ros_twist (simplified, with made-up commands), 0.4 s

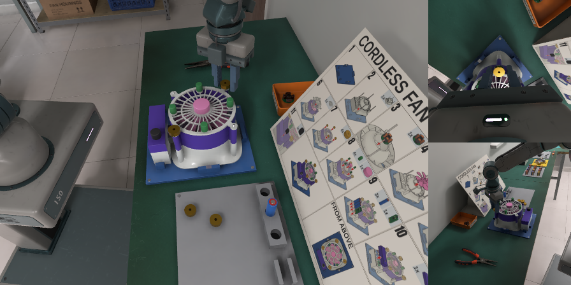R 559 171 121, 0 -2 -100, 92 -40 1, 31. Camera 605 -335 542, -10 61 -78, 99 10 -5

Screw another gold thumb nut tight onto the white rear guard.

twist: {linear: {x: 0.000, y: -0.001, z: -0.003}, angular: {x: 0.00, y: 0.04, z: 2.23}}
gripper: {position: 0.031}
